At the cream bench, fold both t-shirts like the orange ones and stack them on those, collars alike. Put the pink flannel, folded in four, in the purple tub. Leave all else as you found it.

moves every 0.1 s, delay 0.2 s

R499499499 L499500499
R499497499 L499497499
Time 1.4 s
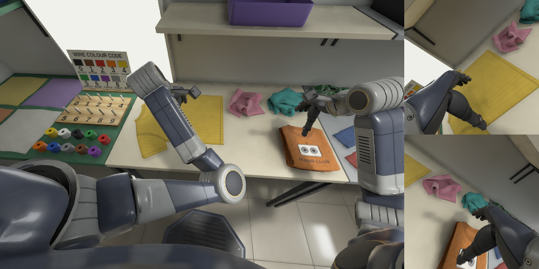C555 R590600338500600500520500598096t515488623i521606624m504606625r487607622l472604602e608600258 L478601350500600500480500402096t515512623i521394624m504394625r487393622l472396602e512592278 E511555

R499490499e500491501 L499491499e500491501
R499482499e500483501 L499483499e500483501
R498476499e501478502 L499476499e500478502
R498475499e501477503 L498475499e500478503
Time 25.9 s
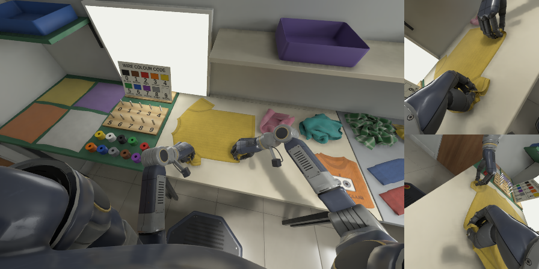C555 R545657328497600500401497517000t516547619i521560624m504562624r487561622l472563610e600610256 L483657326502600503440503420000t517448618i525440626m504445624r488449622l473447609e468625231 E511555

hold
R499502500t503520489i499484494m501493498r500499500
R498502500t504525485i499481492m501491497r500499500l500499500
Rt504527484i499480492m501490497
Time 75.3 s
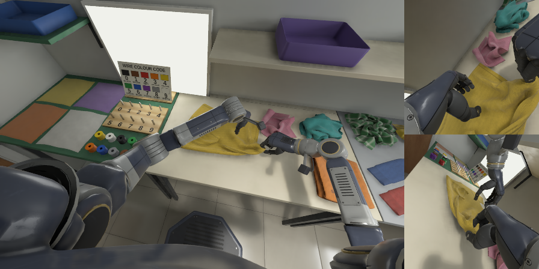C555 R570644330478596517426472562000t516540622i517556623m507545563r490543556l478542551e601614232 L545637357500600501441501419046t515483624i521423625m504423625r488422621l472420610e457605310 E511555

R499499494505486508500 L499497483499495500500
R501499495505486508500 L500497482500495500500
R501499495504487508500 L500497481500495500500
R500499495503487508500e507494515 L499497481500495501500
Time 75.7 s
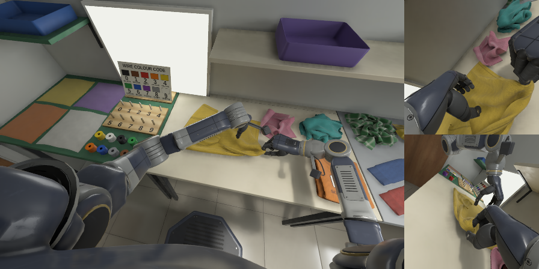C555 R570644328463591519420459543000t516540622i517556623m507545563r490543556l478542551e600614234 L545636351500600500448500415046t515483624i521423625m504423625r488422621l472420610e457607309 E511555

R500499496503488508500e507493515 L499498483500495501500
R500499497503491507500 L500499485500496500500
R499499497502493505500 L500499489500497500500
R499500497500495503500 L499499491
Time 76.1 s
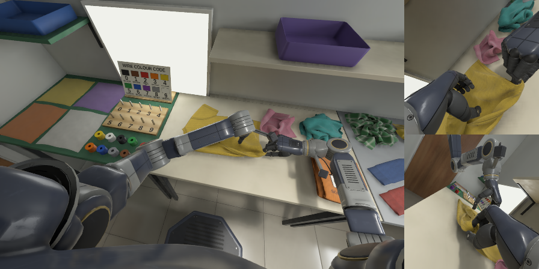C555 R570643327449585516419447525000t516540622i517556623m507545563r490543556l478542551e603612240 L545635343500600501455500411046t515483624i521423625m504423625r488422621l472420610e459608307 E511555

R499499498500497502500 L499499495
R499499499
hold
hold
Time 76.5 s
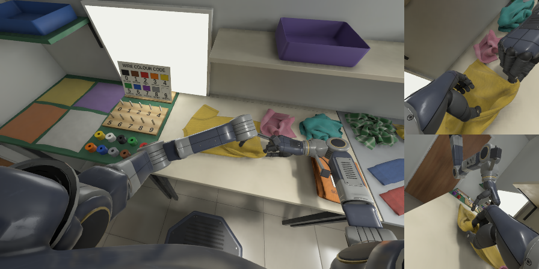C555 R570643326444582513421442519000t516540622i517556623m507545563r490543556l478542551e603611244 L545635340500600500456500410046t515483624i521423625m504423625r488422621l472420610e459609306 E511555

hold
hold
R499500499
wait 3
R498499499 L498501496r500501500
L497502493500502500500t500499500r500502500l500502499
L496504490500504500500t500495500i500502500m500502500
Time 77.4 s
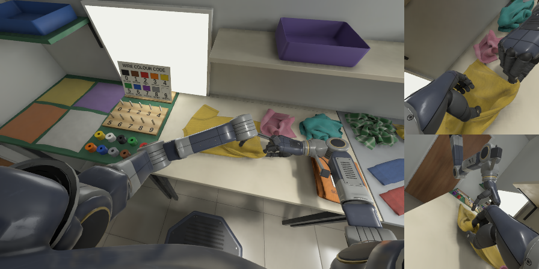C555 R570643326444582513420443520000t516540622i517556623m507545563r490543556l478542551e603611244 L545635340500600500456500410046t515483624i521423625m504423625r488422621l472420610e460609306 E511555

L495506488500504500500t500497500i500503500m500504500r500503500l500501500
L495509486500505500500t500497500i500502500m500501500l500502500
L495511487500505500500t500493499i500504499m500502499r500503500l500503500
L496513490500504499500t500499500i500501500m500501500e491506494
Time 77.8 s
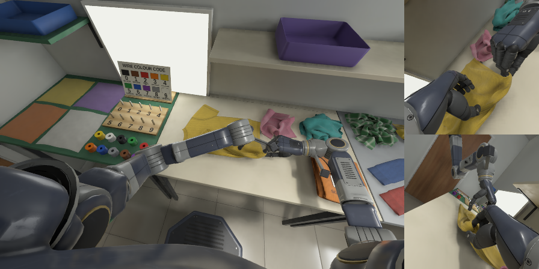C555 R569643326444582513420443520000t516540622i517556623m507545563r490543556l478542551e603611244 L544637336500600500452500413040t515480624i521425625m504425625r488425621l472422609e457611304 E511555

L497514493500503500500t500496500i500502500m500503500
L498515494500503500500t500501500i500499500m500499500
L498517495t500495499i500502500m500501500
L499516497500501500500t500502500i500501500
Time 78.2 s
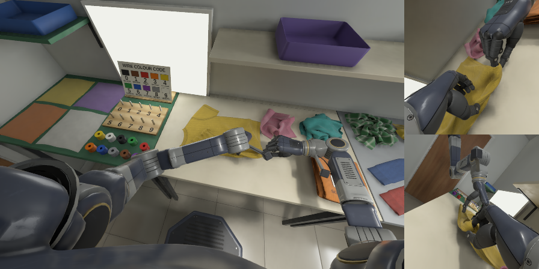C555 R569643326444582513420443520000t516540622i517556623m507545563r490543556l478542551e603611244 L543643332500600501446500416035t515476624i521427625m504427625r488427621l472425609e454614301 E511555

L499514498500501500500
L499511499
L499508499
L498504499
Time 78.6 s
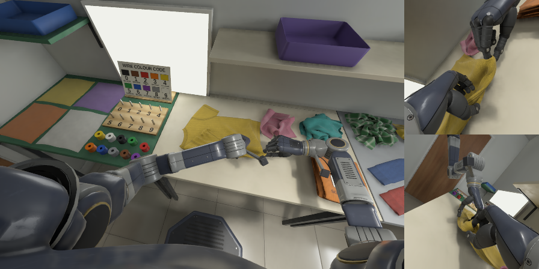C555 R569643326444582513420443520000t516540622i517556623m507545563r490543556l478542551e603611244 L543650331499600500445500417035t515477624i521428625m504427625r488427621l472425609e452617298 E511555

hold
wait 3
Lt500498500i500502500m500503500r500503500l500503500
Lt500496500i500501500m500501500r500505500l500505500
Lt500498500i500502500m500502500r500502500l500502500
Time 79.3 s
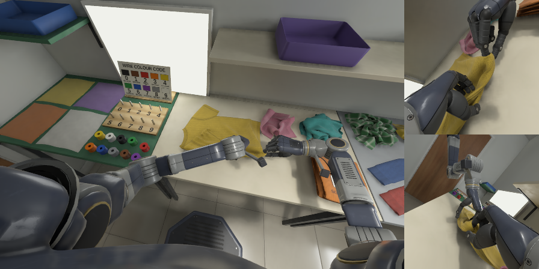C555 R569643326444582513420443520000t516540622i517556623m507545563r490543556l478542551e603611244 L543652331500600500445500417035t515478624i521428625m504428625r488427621l472425609e452618297 E511555

Lt500496500i500502500r500504500l500504500
Lt500490498i500505499m500503499l500504500
Lt500501500i500499500m500501500r500503500l500503500
Lt500496499i500502500m500502500r500503500l500503500
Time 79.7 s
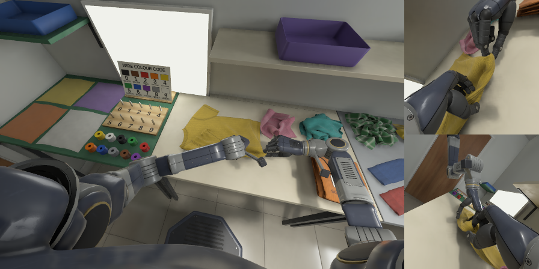C555 R569643326444582513420443520000t516540622i517556623m507545563r490543556l478542551e603611244 L543652331500600500445500417029t515474624i521431625m504430625r488432621l472430609e452618297 E511555

Lt500504501i500501501m500502501r500499500l500499500
Lt500496500i500502500m500501500r500501500l500501500
Lt500503501m500501500r500498500l500498500
Lt500496499i500502499m500502499r500504500l500504500
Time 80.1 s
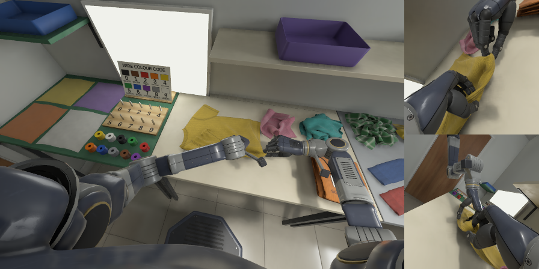C555 R569643326444582513420443520000t516540622i517556623m507545563r490543556l478542551e603611244 L543652331500600500445500417024t515471624i521433625m504432625r488434621l472432609e452618297 E511555

Lt500501500i500502500m500503500r500501500l500501500
Lt500496499i500501500m500501500r500503500l500503500
Lt501490498i500504500m500502500
Lt501483495i500508498m500503499r500502500
Lt500503501i500499500m500501500l501501500
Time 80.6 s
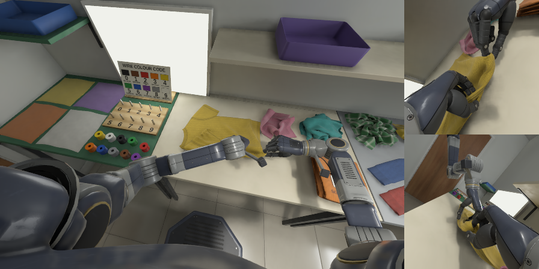C555 R569643326444582513420443520000t516540622i517556623m507545563r490543556l478542551e603611244 L543652331500600500445500417020t515470623i521435625m504435625r488436621l472434609e452618297 E511555

Lt499502501i500500501m500502500r500503500l501503500
Lt500503501i500500501m500502500r500503500l500503500
Lt500496499i500503499
Lt501490497i500506498m500504499r500502500l500502500
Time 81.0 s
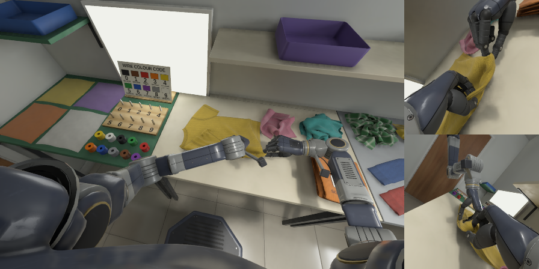C555 R569643326444582513420443520000t516540622i517556623m507545563r490543556l478542551e603611244 L543652331500600500445500417012t516464623i521437625m504437625r488438621l473436609e452618297 E511555

Lt501489497i500506498m500504499r500502500
Lt501490497i500506499m500504499l500502500
Lt501491497m500503499r500502500l500502500
Lt501491496i500506498m500504499r500502500l500502500
